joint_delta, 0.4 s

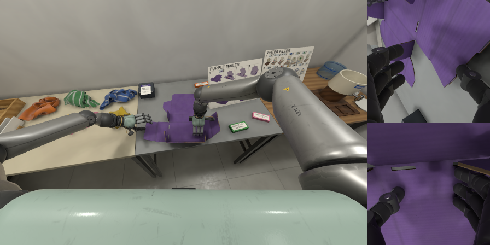R joints 87 10 -126 74 -54 7 -23, 553 -86 840, -1 -1 -100, -100 -1 1, 66, tips 0 -42 145, 23 41 147, 0 41 147, -23 42 147. L joints 54 64 -86 90 -25 20 47, 552 242 896, 31 -70 -64, -24 59 -77, 71, tips 0 48 146, 23 -41 147, 0 -41 147, -23 -41 147. Torso joints 837. Base. Head 0 56. Camera 122 3 1552, 56 0 -83, 0 -100 0

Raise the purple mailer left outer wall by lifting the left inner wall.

R485491493482507497497485t500501501i500500500m500497500r500492500 L536520535593453450562494t500494500i500499500m500499500r500499500 T499 B500500500
